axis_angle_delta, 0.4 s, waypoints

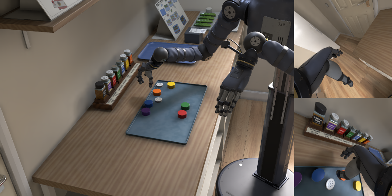R 378 -549 961, 0 0 -100, 2 -100 0, 50, tips 15 14 124, 24 79 125, 6 79 125, -10 40 66, -22 39 60. L 565 84 1205, 0 0 -100, -100 0 0, 96, tips 15 12 123, 21 -106 124, 4 -106 125, -13 -107 122, -28 -104 102. Base. Camera 1422 618 1882, -56 -63 -54, -71 70 -7

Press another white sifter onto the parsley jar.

right position: -2.1 5.5 -3.5; rotation: 0.00 0.01 1.00 1.0; gripper: 5.0; thumb: 0.0 -0.1 0.0; index: 0.0 -0.1 0.0; middle: 0.0 0.1 0.0; ring: 0.0 0.0 0.0; little: 0.1 0.0 0.0
left position: 0.0 0.0 0.0
base: 0.0 0.0 0.0
